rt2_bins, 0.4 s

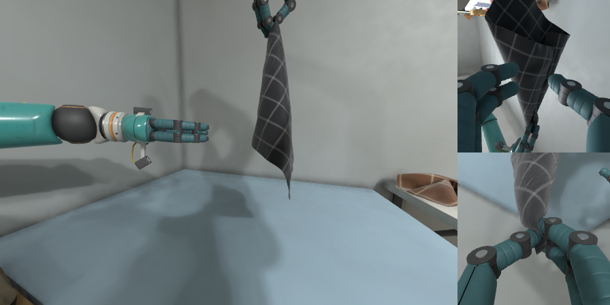R 558 -135 426, 36 -2 -93, -19 98 -9, 0, tips 0 1 142, 12 1 147, -12 3 148. L 536 24 195, 9 -99 -7, 100 8 1, 30, tips 0 24 145, 12 -23 146, -12 -23 146. Base. Head -5 8. Camera 194 -8 198, 99 -9 -14, -9 -100 0

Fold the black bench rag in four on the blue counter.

0 128 127 129 109 130 174 255 128 128 128 128 128 128 128 128 128 128 128 128 128 128 128 194 128 128 128 128 128 128 128 128 128 128 128 128 128 128
